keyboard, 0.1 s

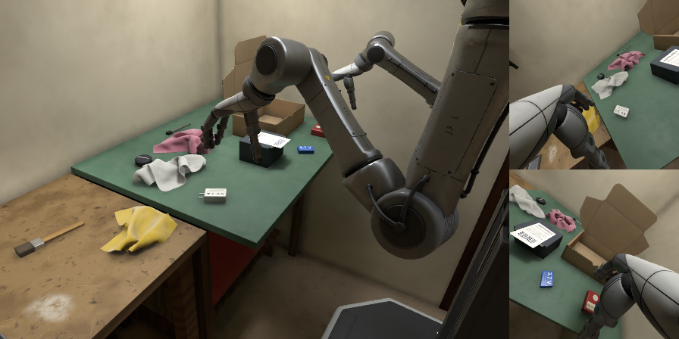R 299 389 1155, 0 100 0, -84 0 54, 104, tips 9 -10 133, 25 112 135, 7 113 135, -11 113 131. L -32 337 679, 0 100 0, 84 0 -54, 104, tips 9 10 133, 25 -112 135, 6 -113 135, -11 -113 131. Base. Camera 1350, 1 50 87, 100 -3 0

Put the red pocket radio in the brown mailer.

B 14 -13 0.9
